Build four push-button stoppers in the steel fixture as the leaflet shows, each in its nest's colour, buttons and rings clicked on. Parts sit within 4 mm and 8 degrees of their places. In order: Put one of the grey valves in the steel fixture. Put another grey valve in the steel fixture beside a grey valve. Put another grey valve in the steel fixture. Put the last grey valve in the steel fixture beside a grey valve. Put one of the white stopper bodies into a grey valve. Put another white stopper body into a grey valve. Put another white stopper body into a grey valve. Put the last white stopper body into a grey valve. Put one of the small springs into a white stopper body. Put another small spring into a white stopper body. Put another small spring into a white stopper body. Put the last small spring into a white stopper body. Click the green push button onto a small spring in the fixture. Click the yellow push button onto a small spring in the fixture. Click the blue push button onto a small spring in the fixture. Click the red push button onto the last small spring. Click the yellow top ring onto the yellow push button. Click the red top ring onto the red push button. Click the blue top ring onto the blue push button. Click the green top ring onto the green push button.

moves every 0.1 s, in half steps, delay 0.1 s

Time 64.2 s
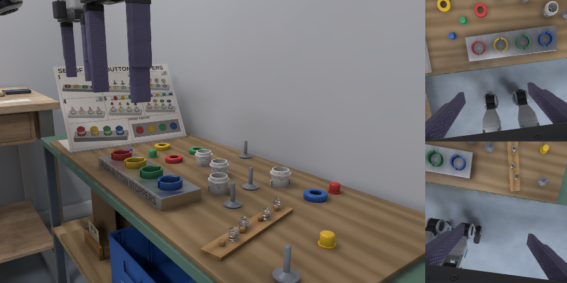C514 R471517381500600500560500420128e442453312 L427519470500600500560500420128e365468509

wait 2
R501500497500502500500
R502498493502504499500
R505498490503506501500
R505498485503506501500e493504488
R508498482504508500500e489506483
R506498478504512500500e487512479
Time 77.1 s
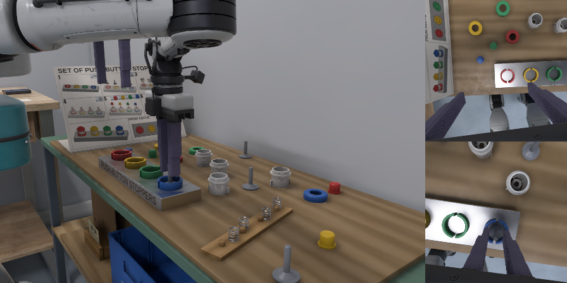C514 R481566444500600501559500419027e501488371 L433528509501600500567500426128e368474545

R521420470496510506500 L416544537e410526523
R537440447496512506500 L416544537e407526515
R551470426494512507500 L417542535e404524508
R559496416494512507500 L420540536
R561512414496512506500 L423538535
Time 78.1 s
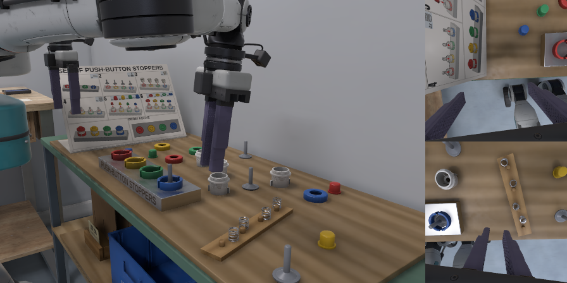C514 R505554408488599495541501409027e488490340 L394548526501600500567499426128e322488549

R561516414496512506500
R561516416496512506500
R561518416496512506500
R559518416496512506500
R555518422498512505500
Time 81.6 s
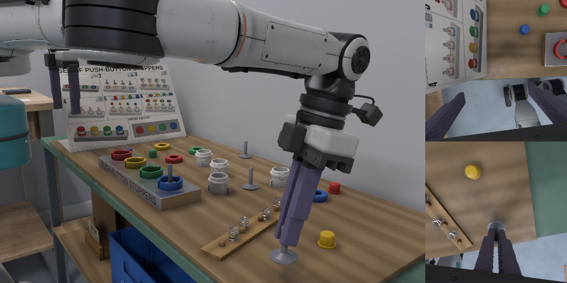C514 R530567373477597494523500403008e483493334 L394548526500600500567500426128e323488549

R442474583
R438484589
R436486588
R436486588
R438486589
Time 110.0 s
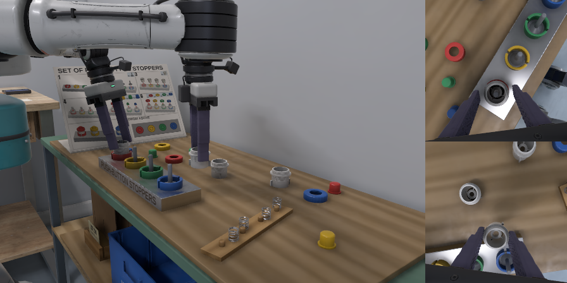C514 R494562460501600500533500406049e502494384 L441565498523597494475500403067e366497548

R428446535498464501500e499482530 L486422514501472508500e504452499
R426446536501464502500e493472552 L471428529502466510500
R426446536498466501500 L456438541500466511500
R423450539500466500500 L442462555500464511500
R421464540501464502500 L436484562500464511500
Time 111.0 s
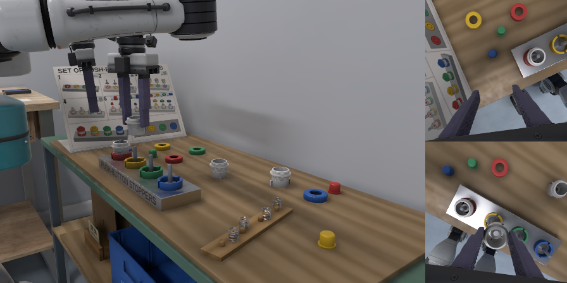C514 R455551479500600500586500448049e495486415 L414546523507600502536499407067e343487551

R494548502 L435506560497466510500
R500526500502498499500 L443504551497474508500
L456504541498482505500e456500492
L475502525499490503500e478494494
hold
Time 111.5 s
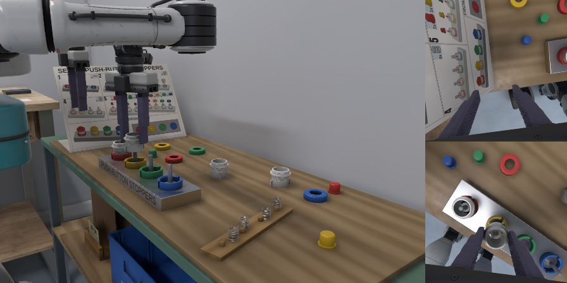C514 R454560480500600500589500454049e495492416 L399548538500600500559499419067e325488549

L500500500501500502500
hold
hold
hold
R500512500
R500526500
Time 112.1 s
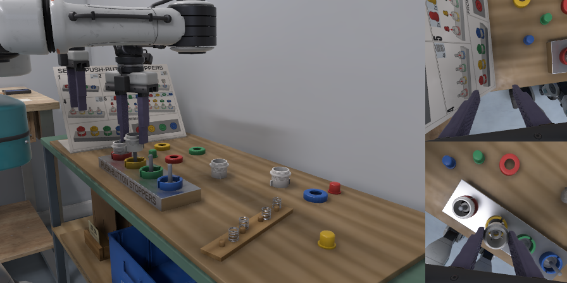C514 R454560480500600500589500454049e495492416 L399548538500600500559500419067e325488549

R498532501
R498530501500498500500
R500528500
R500526500
R500516500
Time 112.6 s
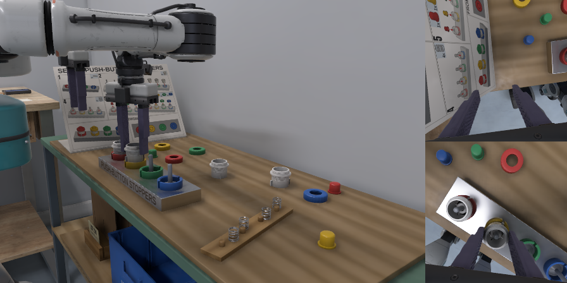C514 R454567480500600500589500455049e495496417 L399548538500600500559500419067e325488549

hold
hold
R500500500500500500518
hold
hold
hold
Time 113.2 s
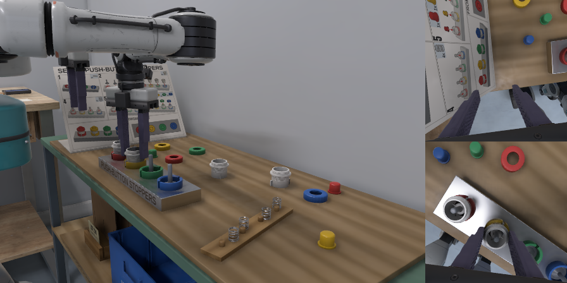C514 R454569480500600500589500455050e495497417 L399548538500600500559500419067e326488549

R500498500
R500480500
R502456499
R509434501500502500500
R520424501
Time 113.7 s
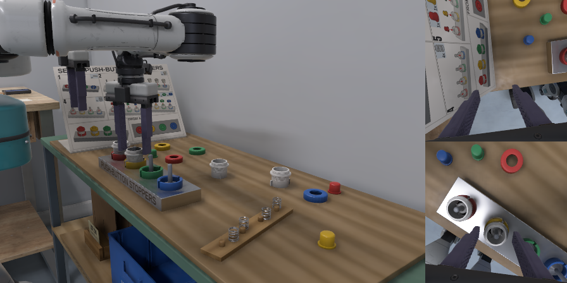C514 R454563480500600500589500454067e495493416 L399548538500600500559500419067e325488549

R544434502498502501500
R570456503498504501500
R585488503e512492470
R591516503500502500500e511502472
R594530504
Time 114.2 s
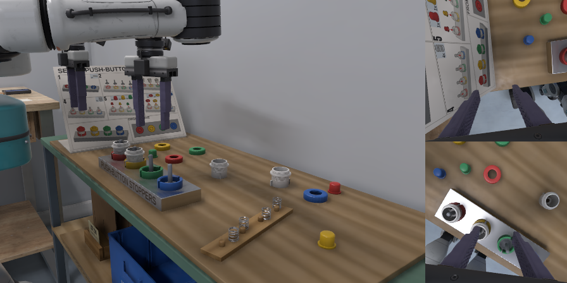C514 R468551480499600500588500452067e497488411 L399548538500600500559500419067e325488549

R592534505501504497500
R590534505501504497500 L500500500
R589534503
R589534503500502500500
R583534504
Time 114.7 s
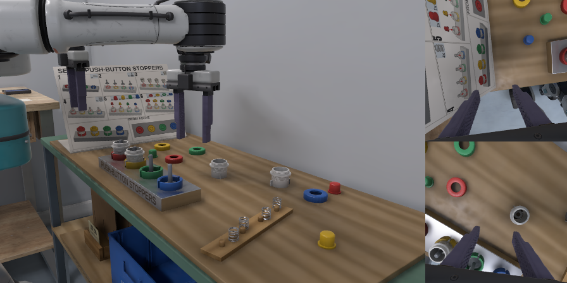C514 R494560481499600500587500451067e499492406 L399548537500600500559500419067e325488549

R559538503501502497500
R535536501501502497500
R515522500
hold
hold
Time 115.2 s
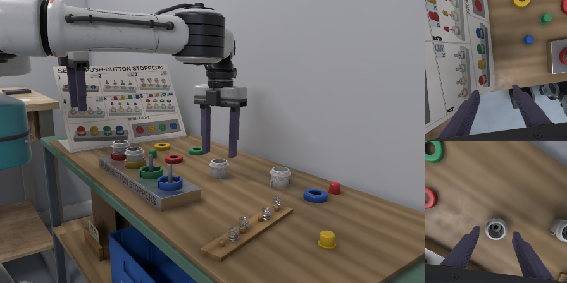C514 R508568482499600500586500449067e498496407 L399548537500600500559500419067e325488549

hold
R500500500
hold
R500510500
R498530501
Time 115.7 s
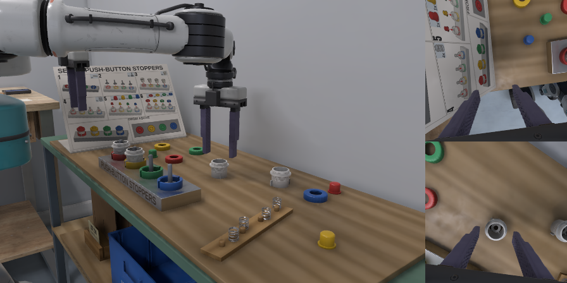C514 R508569482500600500586500449067e498496407 L399548537500600500559500419067e325488549

R498540501
R500540500
R502528499500500500471
R500514500
R501504502
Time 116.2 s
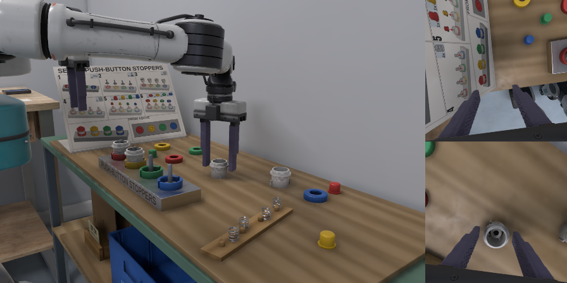C514 R508578482500600500586500449067e498501408 L399548537500600500559500419067e325488549

hold
hold
hold
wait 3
R497476497
R489452494500504500500
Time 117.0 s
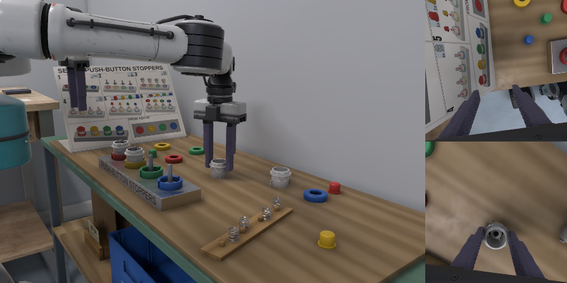C514 R508578482500600500586500449050e498501408 L399548537500600500559500419067e325488549

R473446487500516500500
R458452480500530500500
R451454474500536500500
R447456474498536501500
R447456474499536503500
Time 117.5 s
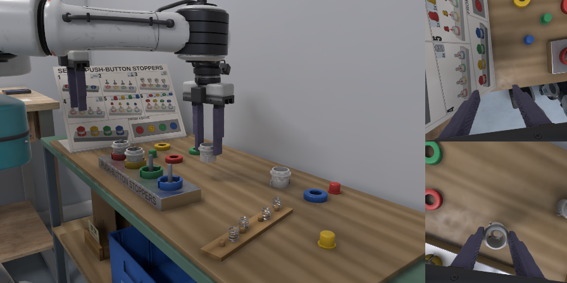C514 R500565478501600501574500433050e500495402 L399548538500600500559500419067e325488549

R447456474499538503500
R447458474499538503500
R447458474498536501500
R447460474498536501500e501474487
R444464473501538502500
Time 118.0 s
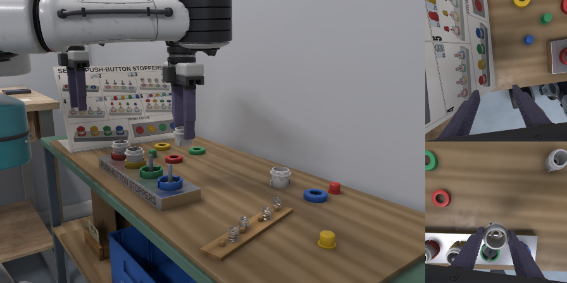C514 R485552470501600500546500411050e501490397 L399548537500600500559500419067e325488549

R441478470501538502500
R441496470499536503500
R450526477499536503500
R466550485498534501500
R482556492500524500500
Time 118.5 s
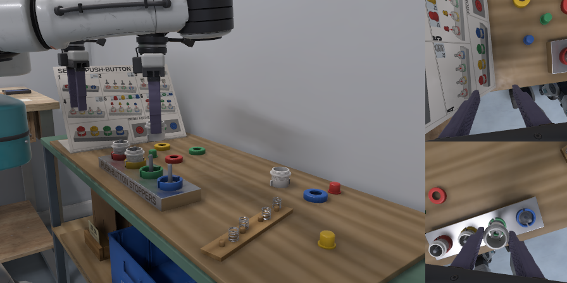C514 R470550463500600500512500401050e501487394 L399548537500600500559500419067e325488549

R492546497501512502500
R499526498
R500508500500502500500
hold
hold
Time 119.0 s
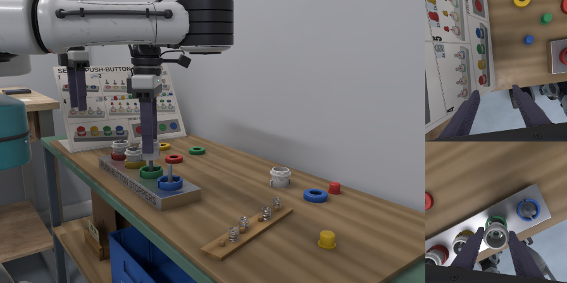C514 R467560462500600500500500400050e501492395 L399548537500600500559500419067e325488549

R502500499
hold
R500508500
R500520500
R503528501
R501530502
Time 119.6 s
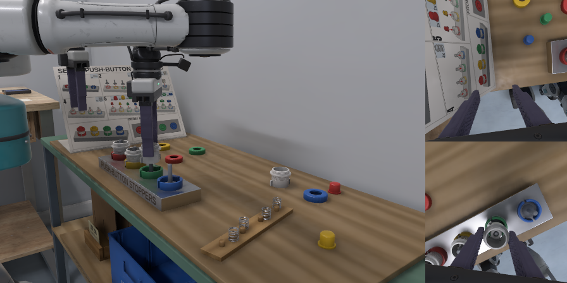C514 R467562462500600500500500400050e501493395 L399548537500600500559500419067e325488549

R500530500
R499528498
R500522500
hold
hold
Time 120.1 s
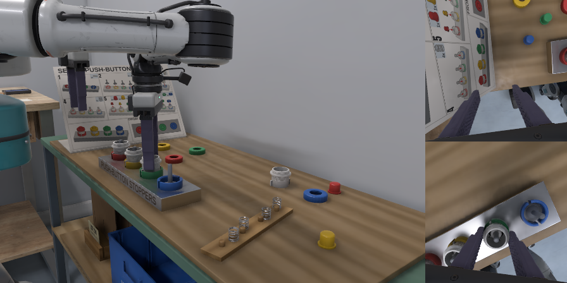C514 R467569462500600500500500400050e501496395 L399548537500600500559500419067e325488549

hold
R500500500500500500517
hold
hold
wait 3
R500488500e500488500
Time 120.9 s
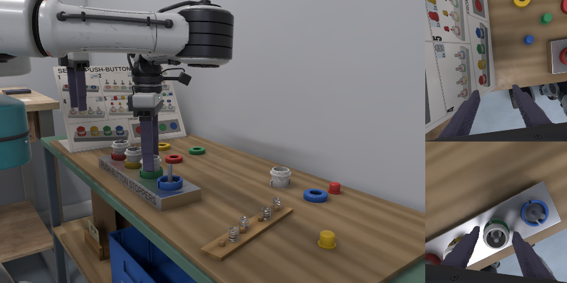C514 R467569462500600500500500400067e501497395 L399548537500600500559500419067e325488549

R500464500e502474499 Le500500500
R506438500500496500500
R519418499499490498500
R544422502501486497500
R574448503499486498500
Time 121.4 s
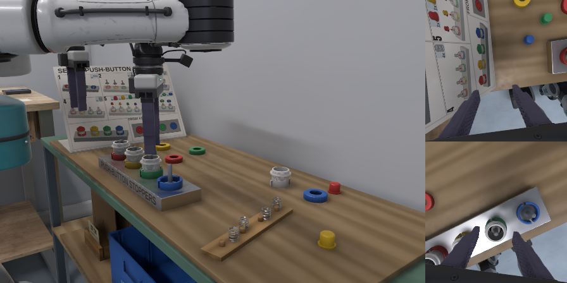C514 R469557462501600500504500400067e501490394 L399548538500600500559500419067e325488549

R595480506499486496500
R604508506500484496500
R605526504500484496500
R605532504500486496500
R604534506500486496500
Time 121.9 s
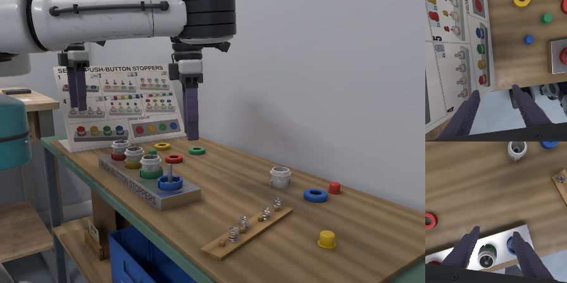C514 R494552463503600501518500402067e502489388 L399548537500600500559500419067e325488549

R604534508500484496500
R604532506500484496500
R604532506502486495500
R604532506502486495500
R602532507502484495500
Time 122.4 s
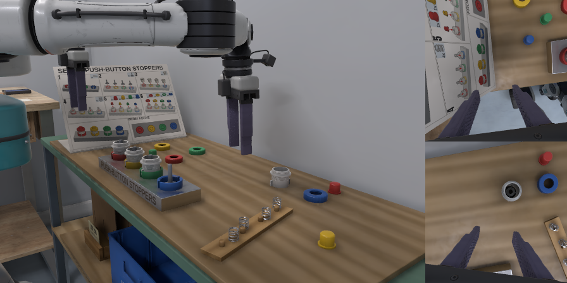C514 R523561464505600502532500405067e502493390 L399548537500600500559500419067e325488549

R591528507502486495500
R573524506500490496500
R547516505
R521508505501498497500
hold
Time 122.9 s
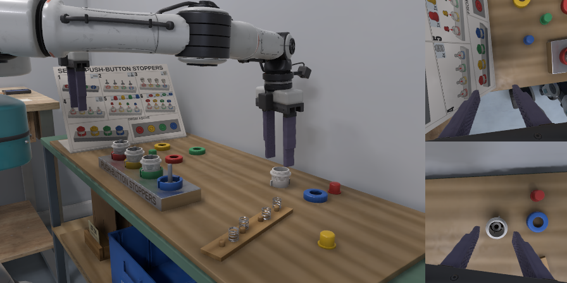C514 R545568465506600503542500409067e500496400 L399548538500600500559500419067e325488549

hold
hold
hold
R498518501
R498538501
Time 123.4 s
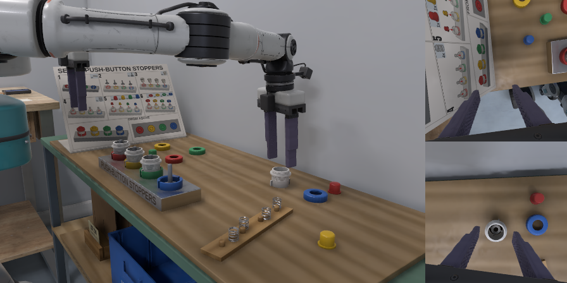C514 R546568465507600503542500409067e500497400 L399548538500600500559500419067e325488549

R500544500
R501536502500500500471
R500522500
R500508500
hold
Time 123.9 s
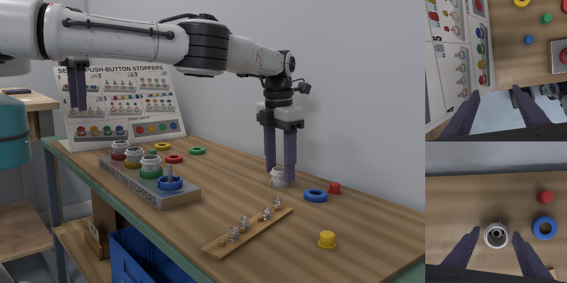C514 R546577466507600503542500409067e500501401 L399548538500600500559500419067e325488549

hold
hold
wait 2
R500478500
R499454498
R490430497500496500500
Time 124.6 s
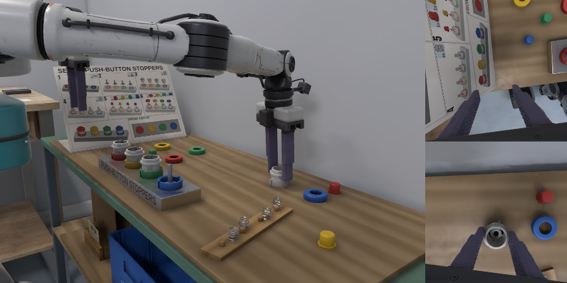C514 R546574466507600503542500409050e500499400 L399548538500600500559500419067e325488549

R478418494500492500500
R458420486500490500500e507456457 Le500500500
R438430479500490500500
R423446472499488503500
R413462470499488503500
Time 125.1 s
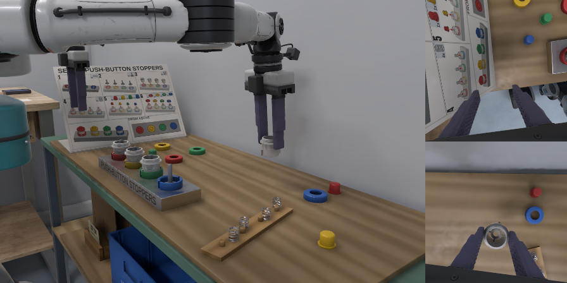C514 R537555463509600504548500413050e502490390 L399548538500600500559500419067e325488549

R408472469499490503500
R408474468499490503500
R408474468499488503500
R406474468499488503500
R406478468499488503500
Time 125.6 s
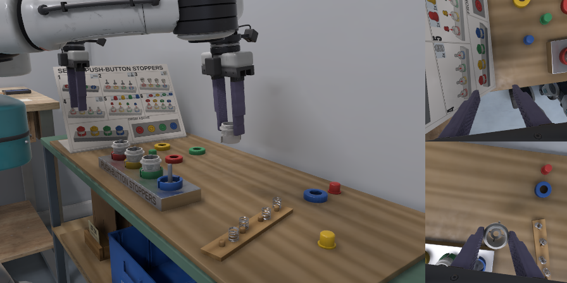C514 R512546454508600505558500418050e501487376 L399548537500600500559500419067e325488549

R406484468499488503500
R407502470499488503500e496494480
R413526470499490503500
R434552479499490503500
R458568486499490503500
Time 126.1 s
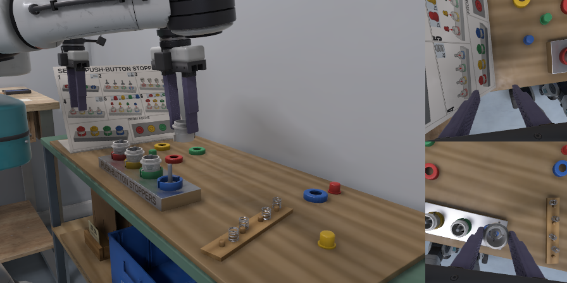C514 R485547445507600506567499426050e500487369 L399548537500600500559500419067e325488549

R478562494
R491546499501498502500
R497526499
R500508500
hold
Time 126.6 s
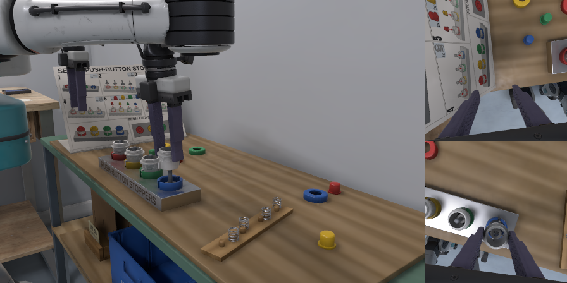C514 R480559443506600506570500429050e500492368 L399548537500600500559500419067e325488549

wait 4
R501498502
hold
hold
hold
R501514497
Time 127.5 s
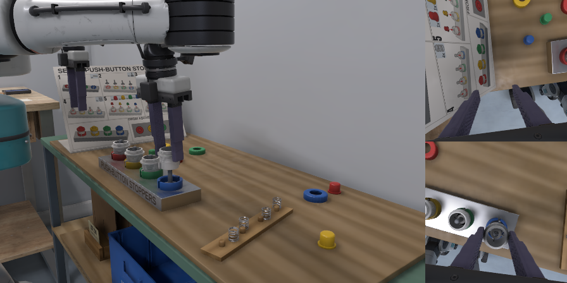C514 R481559444506600506570500429050e500492368 L399548538500600500559500419067e325488549

R501526497
R500532500
R500532500
R500530500
R500526500
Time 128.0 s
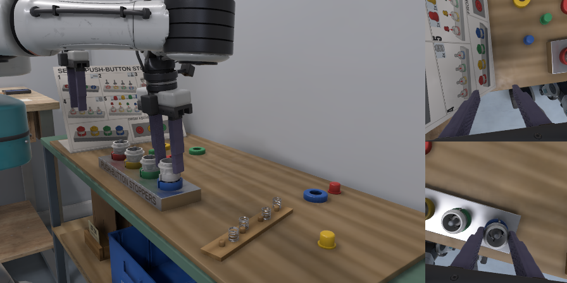C514 R481566443506600506570500429050e500494368 L399548538500600500559500419067e325488549

R500516500
hold
R500500500500498500500
hold
hold
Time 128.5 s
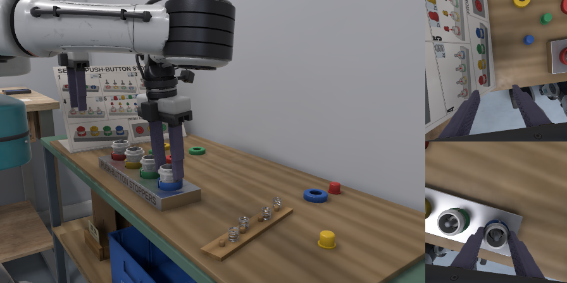C514 R481569444506600506571500429050e500496368 L399548537500600500559500419067e325488549

R500500500500500500517
hold
hold
hold
hold
hold
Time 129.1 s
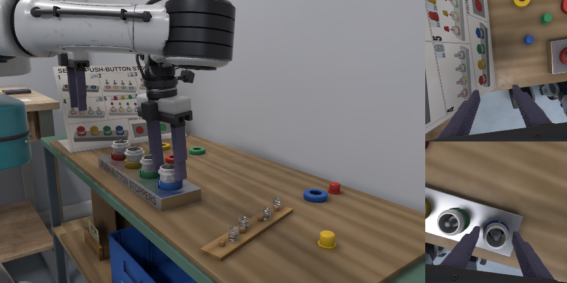C514 R481569444506600506571500429067e500496368 L399548537500600500559500419067e325488549

R500498500
R500478500
R502454499e502476499
R505432491496502501500e499468496
R512422480493502505500e497468486
R528440457494502507500e488480459
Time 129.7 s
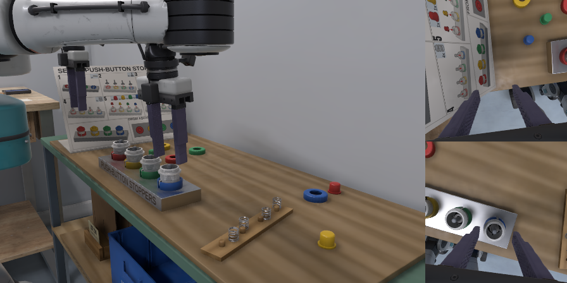C514 R482555441504600504570500429067e500490367 L399548538500600500559500419067e325488549

R543468434492502507464e481494436
R552502424492502507500e476504428
R554530423492502507500
R553540421492502507500
R553542421491502506500
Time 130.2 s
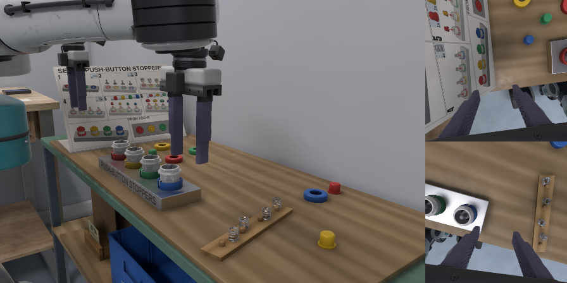C514 R494555423497600498569501427058e494490351 L399548538500600500559500419067e325488549

R552542424491502506500
R551542426492502507500
R551542426493502505500
R549540429493502505500
R539532442495502504500
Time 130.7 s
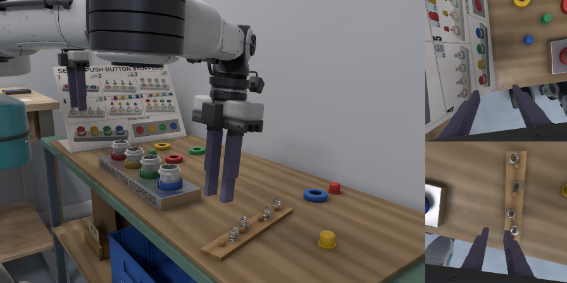C514 R508567402490599492567500426031e487494339 L399548537500600500559500419067e325488549

R530524456496502501500
R516512474
hold
hold
R501500502
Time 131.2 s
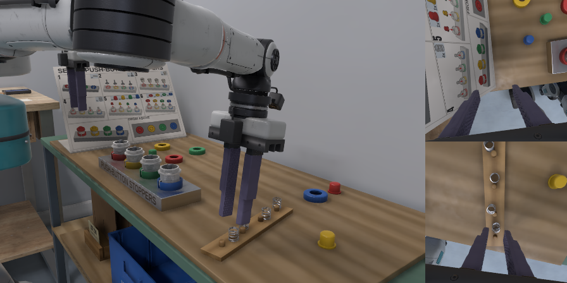C514 R513571394488599490567500425031e485494336 L399548537500600500559500419067e325488549

R501502502
R501512502
R501524502
R500526500
R500522500500498500469
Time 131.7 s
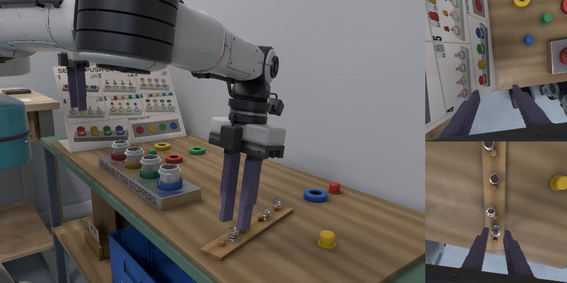C514 R513575394489599489567500425031e485495337 L399548538500600500559500419067e325488549

R500512500
R500506500500500500500
hold
hold
hold
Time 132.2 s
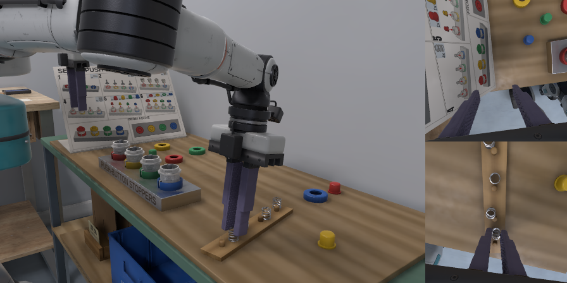C514 R513577394489599489567500426017e486495337 L399548537500600500559500419067e325488549

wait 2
R499476503
R493452509
R476444533
R461446558
R450458576e532490543
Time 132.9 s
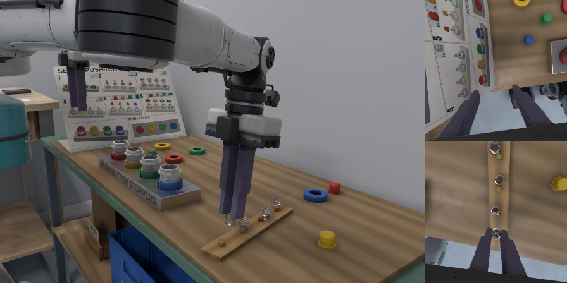C514 R511569398489599490567500426017e486494338 L399548537500600500559500419067e325488549

R443470585e537490556
R441474585e538494563
R439474586e533494569
R440474588e531490578
R442476587e529490583
